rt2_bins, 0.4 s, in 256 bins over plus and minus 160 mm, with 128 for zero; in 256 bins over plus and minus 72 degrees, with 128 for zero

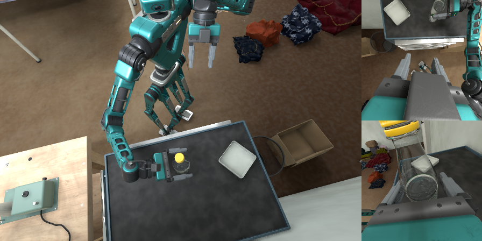R 438 -456 96, 70 65 -31, 68 -73 -1, 90. L 332 -166 310, 20 -45 -87, -85 -52 7, 56. Camera 517 -549 781, -26 32 -91, 85 52 -6

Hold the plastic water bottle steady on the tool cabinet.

0 128 128 128 128 128 128 33 128 128 128 128 128 128 102
